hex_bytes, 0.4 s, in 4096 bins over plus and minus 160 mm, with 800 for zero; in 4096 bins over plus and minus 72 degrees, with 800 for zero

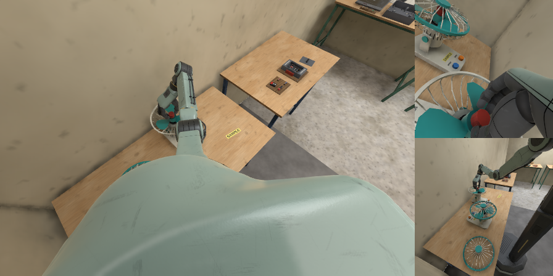R -211 742 547, 0 100 0, -86 0 -50, 33, tips 19 30 149, 31 82 150, 8 82 150, -13 48 79. Base. Camera 975, 0 89 46, 100 0 0

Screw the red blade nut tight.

7FE8077F580B808895E928038127F68017A68018007D0802800800800800800800
